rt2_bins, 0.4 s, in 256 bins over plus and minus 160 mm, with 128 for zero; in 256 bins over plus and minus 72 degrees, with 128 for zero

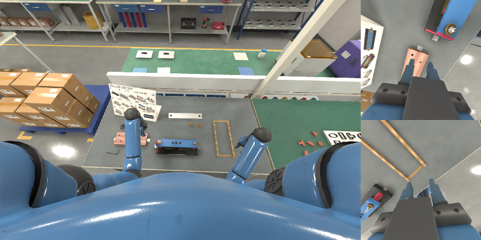R 318 -382 180, 0 0 -100, -57 -82 0, 45. L 436 254 168, 0 -1 -100, -99 -12 1, 34. Base. Head 0 60. Camera 97 0 928, 50 0 -87, 0 -100 0

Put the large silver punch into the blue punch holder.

0 128 128 128 128 128 128 134 146 204 109 128 128 135 162 128 128 128 128 128
